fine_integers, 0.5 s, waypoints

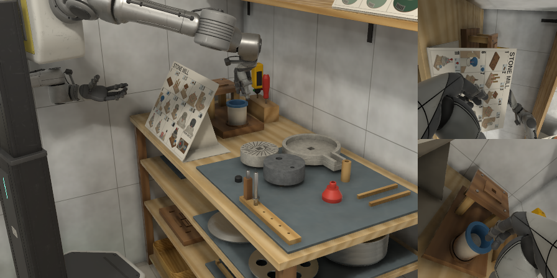R 655 -297 982, 10 -7 -99, 47 88 -1, 67, tips 13 19 134, 26 106 135, 7 98 135, -11 44 71. L 295 61 1035, 20 -85 49, -84 11 53, 104, tips 9 10 133, 25 -112 135, 6 -113 135, -11 -113 131. Base. Camera -582 -1577 1520, 59 72 -37, 76 -65 -3
65450,-29703,98203,7391,29334,-655,6701,1332,1852,13398,2600,10581,13506,727,9764,13530,-1052,4367,7132,29451,6119,103508,10444,-3763,10373,10370,876,998,13307,2486,-11242,13486,646,-11263,13530,-1136,-11321,13130,0,0,0

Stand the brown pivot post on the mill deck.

58394,-39709,100088,11394,26712,-923,5837,1353,2085,13404,2562,9673,13583,689,8981,13533,-1052,4267,7132,29471,6133,103503,10441,-3743,10375,10370,877,991,13309,2492,-11246,13485,646,-11257,13531,-1139,-11320,13130,12,8,1
